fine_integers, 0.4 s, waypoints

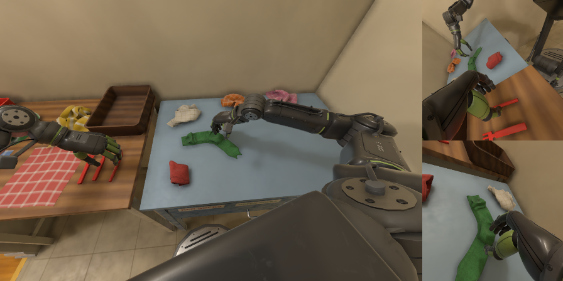R 457 -221 888, -1 0 -100, 90 44 -1, 36, tips 15 21 125, 21 72 125, 4 72 126, -13 73 122, -28 74 109. L 455 212 933, -1 1 -100, 22 97 0, 44, tips 15 -17 124, 21 -76 126, 4 -76 125, -13 -77 122, -28 -79 109. Base. Head -22 52. Camera 92 -28 1374, 57 -23 -79, -37 -93 0
45680,-22149,88829,-16521,-26566,106,3572,1494,2132,12471,2115,7220,12499,400,7187,12555,-1251,7271,12196,-2768,7441,10901,45545,21196,93333,-3533,-31081,-80,4402,1508,-1708,12435,2091,-7618,12563,416,-7602,12496,-1288,-7650,12176,-2777,-7877,10903,0,0,0,-3837,9090

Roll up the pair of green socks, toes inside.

40139,-24825,88383,-16655,-26741,-404,3567,1500,2134,12475,2118,7213,12501,397,7180,12558,-1248,7276,12192,-2760,7448,10898,45533,21176,93348,-3536,-31082,-76,4432,1453,-1703,12422,2094,-7609,12565,430,-7561,12501,-1292,-7656,12172,-2773,-7877,10905,13,-21,5,-3816,9090
